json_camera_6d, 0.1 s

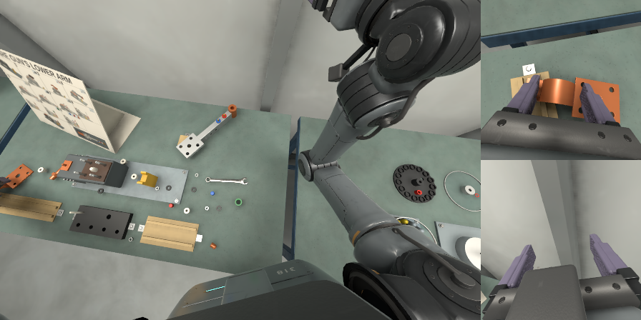R 154 -304 257, -21 -88 44, 98 -20 6, 94. L -948 110 616, -61 -3 79, 50 -79 36, 68. Base. Camera 654, 0 -31 -95
{"right": {"position": [0.154, -0.304, 0.257], "rotation": [-0.031, -0.439, -0.898, 0.977, -0.201, 0.064], "gripper": 0.094}, "left": {"position": [-0.948, 0.110, 0.616], "rotation": [-0.614, -0.611, -0.500, 0.497, -0.791, 0.357], "gripper": 0.068}, "base": [0.000, 0.000, 0.000]}

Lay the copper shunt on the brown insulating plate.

{"right": {"position": [0.154, -0.304, 0.258], "rotation": [-0.031, -0.439, -0.898, 0.977, -0.202, 0.065], "gripper": 0.094}, "left": {"position": [-0.948, 0.110, 0.617], "rotation": [-0.614, -0.611, -0.500, 0.497, -0.791, 0.358], "gripper": 0.028}, "base": [0.000, 0.000, 0.000]}
